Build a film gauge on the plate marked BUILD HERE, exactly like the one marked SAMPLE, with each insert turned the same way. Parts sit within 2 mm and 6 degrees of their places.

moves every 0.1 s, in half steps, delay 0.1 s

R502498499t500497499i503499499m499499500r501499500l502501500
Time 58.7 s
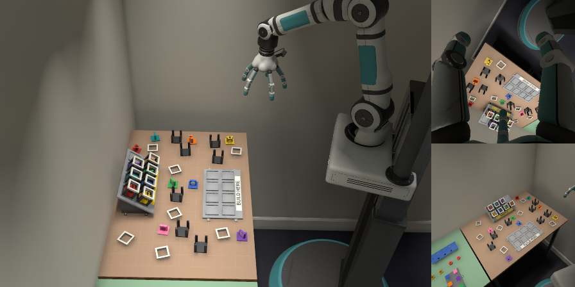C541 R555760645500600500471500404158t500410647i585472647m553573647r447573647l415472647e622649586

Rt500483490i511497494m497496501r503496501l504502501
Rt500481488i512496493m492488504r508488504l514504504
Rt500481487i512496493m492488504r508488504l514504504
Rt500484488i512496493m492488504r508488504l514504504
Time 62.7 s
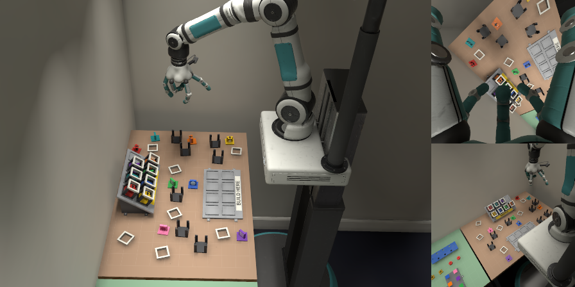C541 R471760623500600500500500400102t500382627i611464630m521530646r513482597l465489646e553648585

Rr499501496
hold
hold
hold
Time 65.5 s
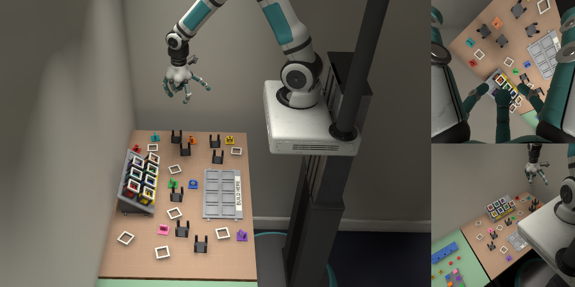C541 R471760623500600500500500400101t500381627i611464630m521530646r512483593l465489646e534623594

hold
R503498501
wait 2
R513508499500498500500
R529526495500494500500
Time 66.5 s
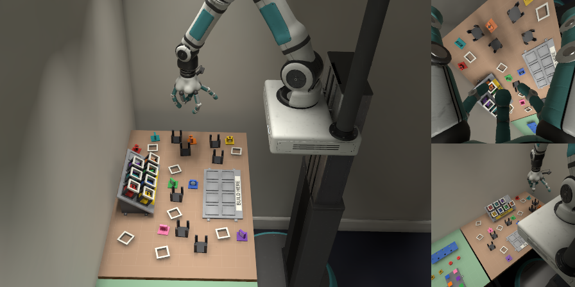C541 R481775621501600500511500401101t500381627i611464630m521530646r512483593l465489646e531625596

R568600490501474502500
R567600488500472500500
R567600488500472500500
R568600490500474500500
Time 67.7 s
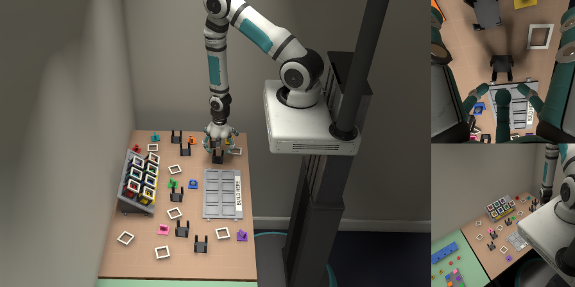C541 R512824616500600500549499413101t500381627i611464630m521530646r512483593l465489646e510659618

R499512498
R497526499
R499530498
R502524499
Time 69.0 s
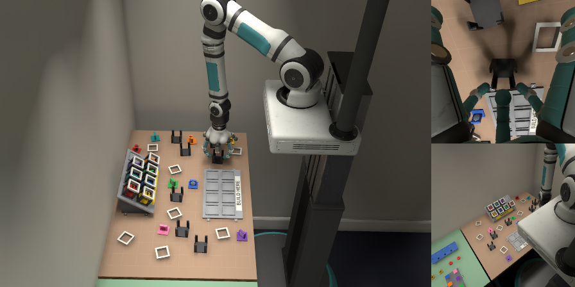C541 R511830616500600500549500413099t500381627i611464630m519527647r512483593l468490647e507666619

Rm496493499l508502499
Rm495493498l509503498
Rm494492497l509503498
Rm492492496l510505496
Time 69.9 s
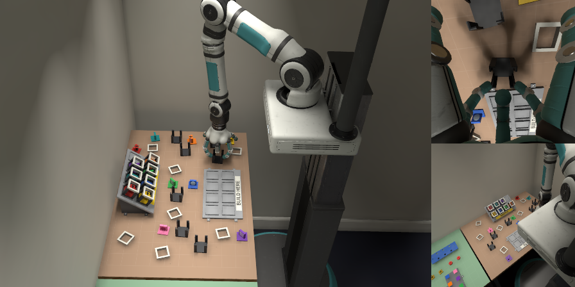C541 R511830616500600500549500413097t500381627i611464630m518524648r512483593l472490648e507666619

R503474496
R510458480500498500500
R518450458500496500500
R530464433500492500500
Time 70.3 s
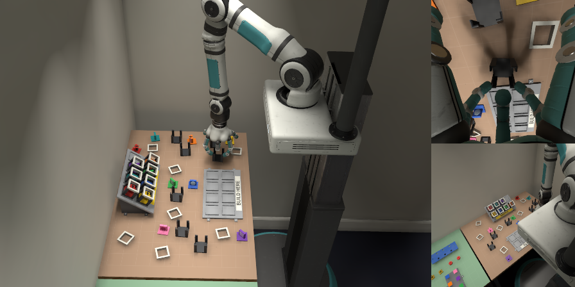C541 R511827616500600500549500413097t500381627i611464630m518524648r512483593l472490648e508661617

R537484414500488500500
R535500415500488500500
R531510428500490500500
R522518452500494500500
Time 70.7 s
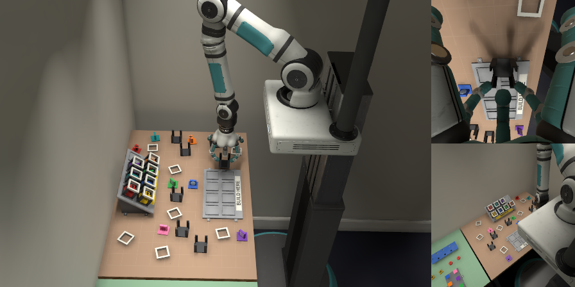C541 R518821598500600501556501417097t500381627i611464630m518524648r512483593l472490648e503658604

R514520474
R507512490498498501500
R504504498
R503500501
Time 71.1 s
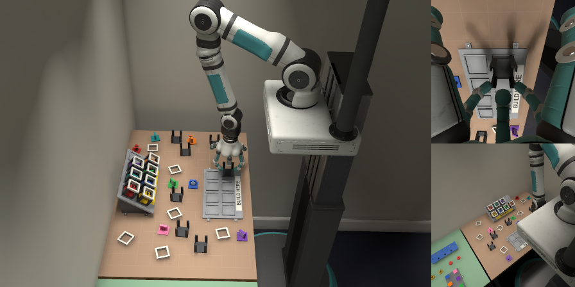C541 R521824590500600501558501419097t500381627i611464630m518524648r512483593l472490648e498663597

hold
hold
R503504501500498500500
R503510501
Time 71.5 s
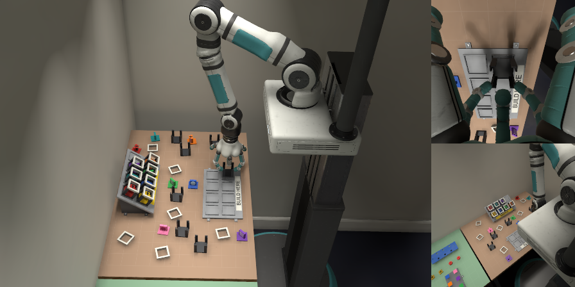C541 R521825590500600500559500419097t500381627i611464630m518524648r512483593l472490648e498663598

R500512500500498500500
R500512500
R503510501
R503506501
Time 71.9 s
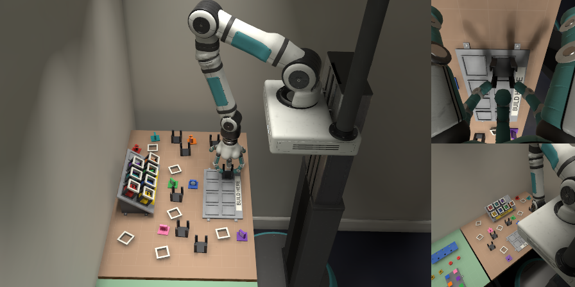C541 R521828590500600500560500420097t500381627i611464630m518524648r512483593l472490648e497666598

hold
R503500501
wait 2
Rm503504500l493498500
Rm504506500l494498499
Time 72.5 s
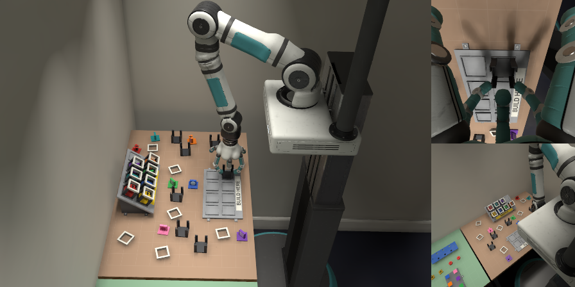C541 R522828590500600500560500420097t500381627i611464630m518524648r512483593l472490648e496668598

hold
Rm504505500l494498500
Rm501501500l497500500
Rm500500499l499500500
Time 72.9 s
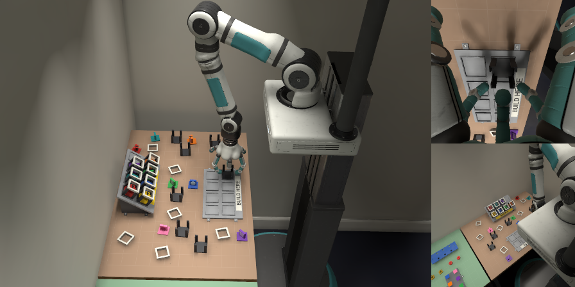C541 R522828590500600500560500420101t500381627i611464630m521530648r512483593l466488647e496668598

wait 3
R501486502
R495472504
R473472523500498500500
R449478546
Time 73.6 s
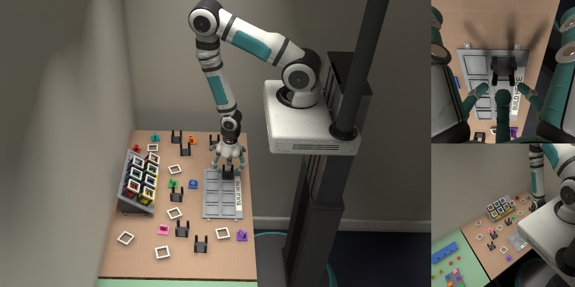C541 R521826591500600500560500420101t500381627i611464630m521529647r512483593l465488647e498664598

R428486562500496500500
R418492569500494500500
R414496571500494500500
R416496570500494500500
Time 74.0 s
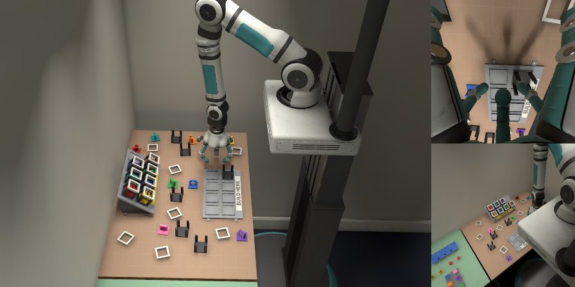C541 R508823601500600500562500422101t500381627i611464630m521529647r512483593l465488647e503658604

R418496569500496500500
R419496568500496500500
R425496561501496502500
R437498554501496502500
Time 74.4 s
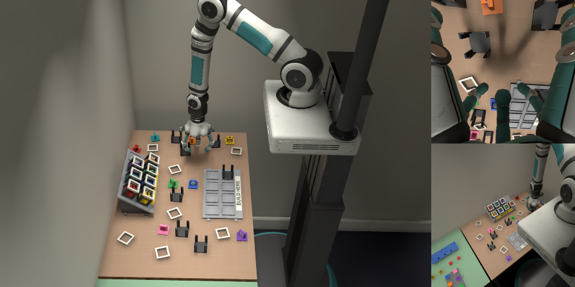C541 R487822618500600500565500424101t500381627i611464630m521529647r512483593l465488647e505659610

R454504539
R470510525
R485508511
R499502503
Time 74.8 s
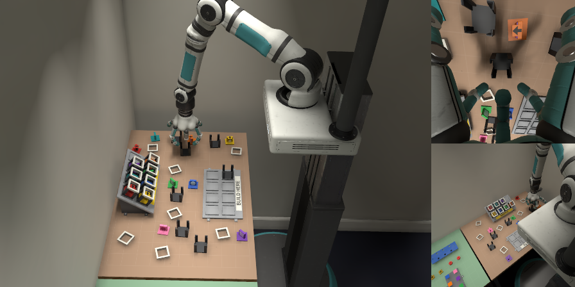C541 R476823628500600500567500426101t500381627i611464630m521529647r512483593l465488647e504664613

hold
hold
R502514499
R502528499
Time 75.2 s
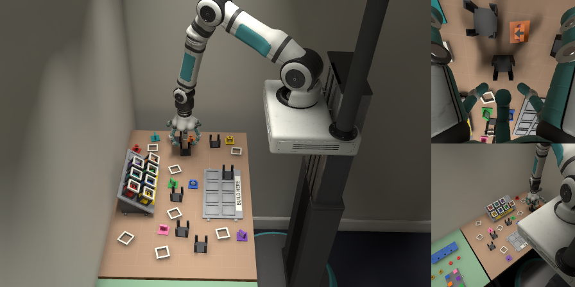C541 R475823628500600500567500426101t500381627i611464630m521529647r512483593l465488647e504664613

R502530499
R504524498
R504514498
hold
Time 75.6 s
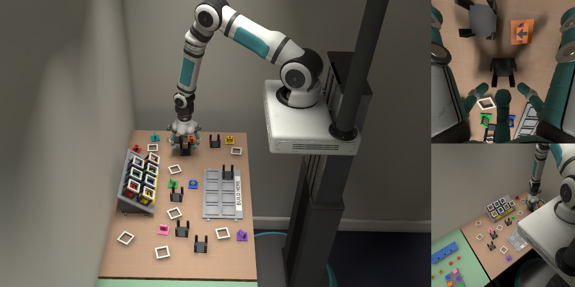C541 R475829628500600500567500426101t500381627i611464630m521529647r512483593l465488647e502670614

hold
hold
Rm496494500l507503500
hold
Rm496494500l507503500
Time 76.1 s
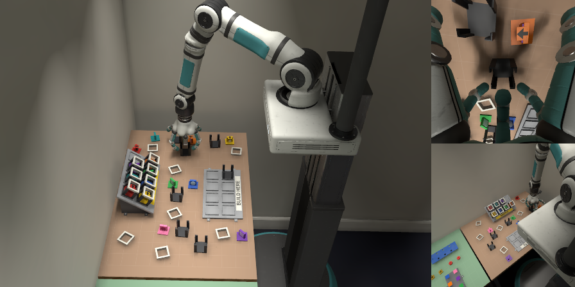C541 R475830628500600500567500426099t500381627i611464630m520527647r512483593l467489647e502670614

Rm496495499l506502499
Rm494493499l509503499
Rl509503498
Rm493493498l510504498
Rm491492495l512505495
Rm490492495l512507495
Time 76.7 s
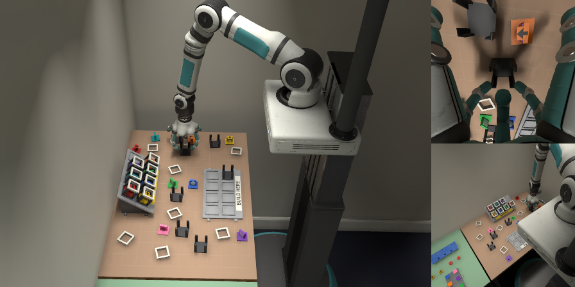C541 R475830628500600500567500426097t500381627i611464630m518524648r512483593l472490648e502670614

Rm489492495l511508495
hold
hold
R503488501
R505474497
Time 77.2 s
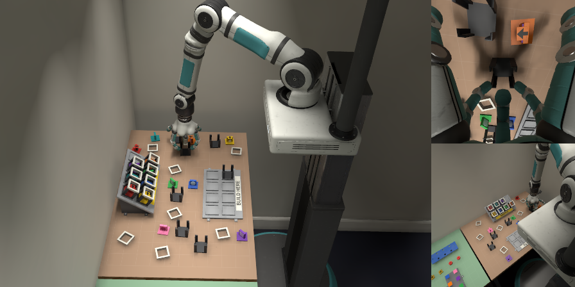C541 R475830628500600500567500426097t500381627i611464630m518524648r512483593l472490648e502670614

R520458477
R542450452500502500500
R562454429500504500500
R576466412500504500500
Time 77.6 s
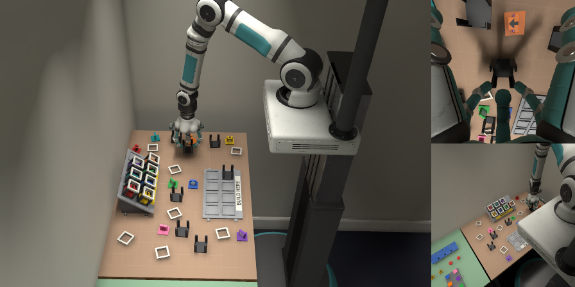C541 R480822623500600500566500425097t500381627i611464630m518524648r512483593l472490648e504661611

R580472407500506500500
R580474407499506498500
R580474407499506498500
R580476407500506500500
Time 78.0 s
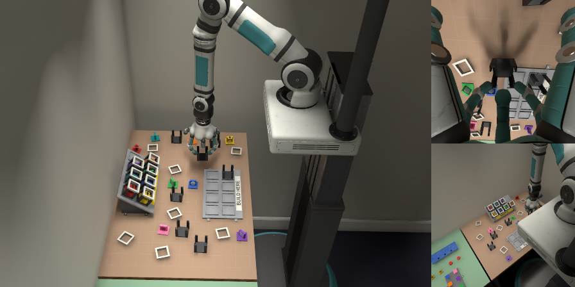C541 R497816603500600500563500422097t500381627i611464630m518524648r512483593l472490648e505651600

R582482406500506500500
R579494410
R565526428497504499500
R549554449
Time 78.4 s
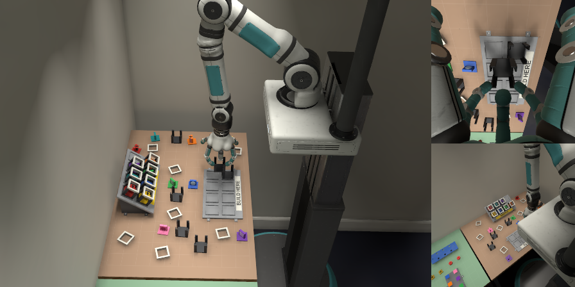C541 R514812582500600501560501420097t500381627i611464630m518524648r512483593l472490648e503648583

R529556471
R514544487
R505524497
R504506503
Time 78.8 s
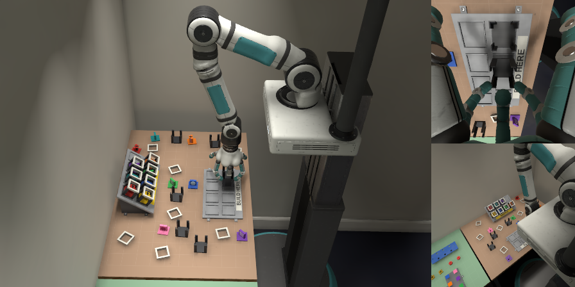C541 R521822574500600500559500419097t500381627i611464630m518524648r512483593l472490648e495662575

hold
hold
hold
hold
R501504502
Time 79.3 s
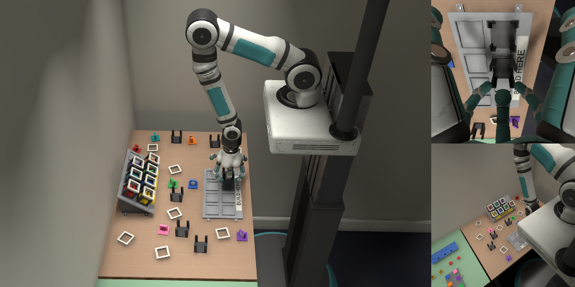C541 R522824574500600500559500419097t500381627i611464630m518524648r512483593l472490648e494664575

R501510502500498500500
R501512502
R501512502
R503510501
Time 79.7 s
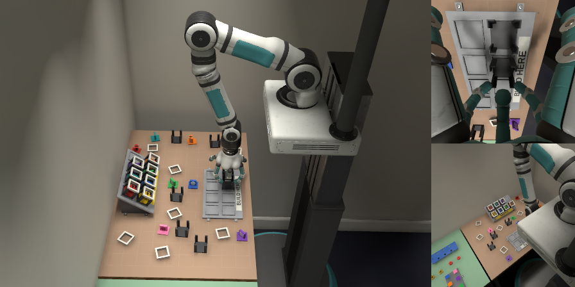C541 R521826574500600500559500420097t500381627i611464630m518524648r512483593l472490648e494666575

R503508501
hold
hold
hold
Rm503504500l495498500
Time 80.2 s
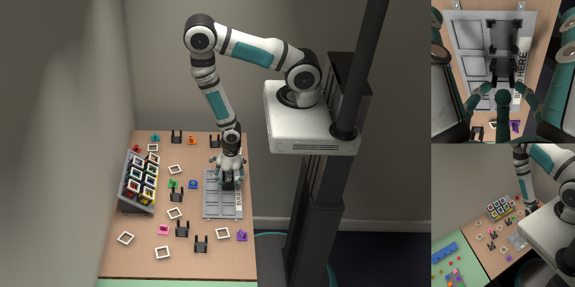C541 R521828574500600500559500420097t500381627i611464630m518524648r512483593l472490648e493668575

Rm504506500l493498500
hold
Rm504505500l494498500
Rm501502499l498500499
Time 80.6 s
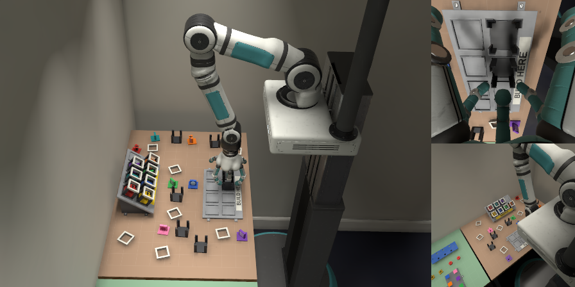C541 R521828574500600500559500420101t500381627i611464630m521529648r512483593l466488648e493668575

Rm500500499l500500499
hold
hold
Rm500500499l500500499
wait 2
R502486504
R498472496
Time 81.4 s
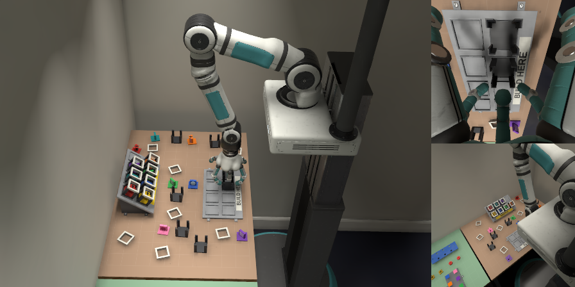C541 R521828574500600500559500420101t500381627i611464630m522530646r512483593l465488647e493668575

R475472465500502500500
R448478431
R431486409500504500500
R424494399500506500500
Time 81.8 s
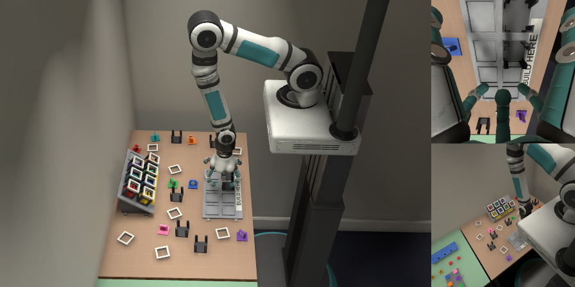C541 R513823564500600500558500419101t500381627i611464629m522530646r512483593l465488646e496660564

R423496397500506500500
R426496402498506501500
R439496420498504501500
R452496441
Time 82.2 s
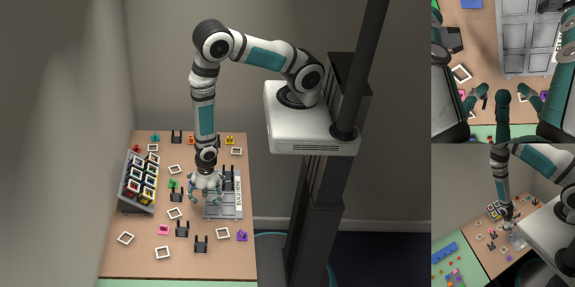C541 R497822541500600500554500416101t500381627i611464629m522530646r512483593l465488646e503658545

R460496448500502500500
R459498444501504502500
R447498430499504503500
R443498425498504501500
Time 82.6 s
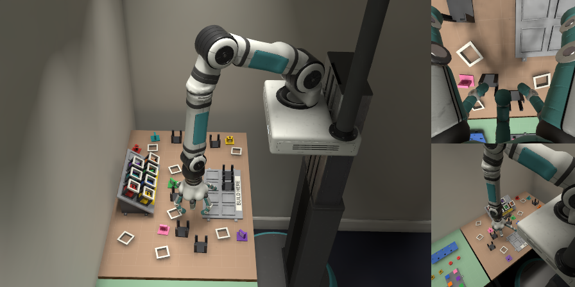C541 R487822528500600501553501415101t500381627i611464629m522530646r512483593l465488646e505659538

R455506442
R474510464
R489506485
hold
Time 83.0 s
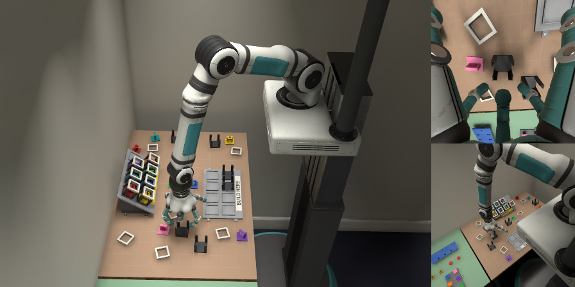C541 R478823516500600501551500414101t500381627i611464629m522530646r512483593l465488646e506663533

hold
hold
hold
R503514501
R504528503
